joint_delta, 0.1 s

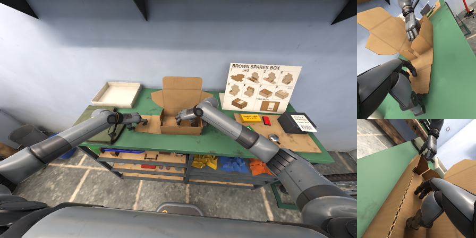R joints 40 32 -49 91 65 -56 -40, 584 -6 19, 19 1 -98, 10 99 3, 65, tips 15 6 123, 27 88 124, 6 86 124, -16 86 121. L joints 12 67 -31 106 85 -36 -43, 546 282 14, 23 -5 -97, -52 84 -16, 30, tips 17 -14 108, 27 -77 109, 6 -44 75, -13 -40 66. Torso joints 718. Base. Head 4 50. Camera 121 7 608, 64 4 -76, 7 -100 0

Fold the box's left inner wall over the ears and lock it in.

R498492492474504507483497t502503500i500499500m500500500r500500500 L477497537505562522454497t502498498i500500500m500500500r500500500 T499 B500500500
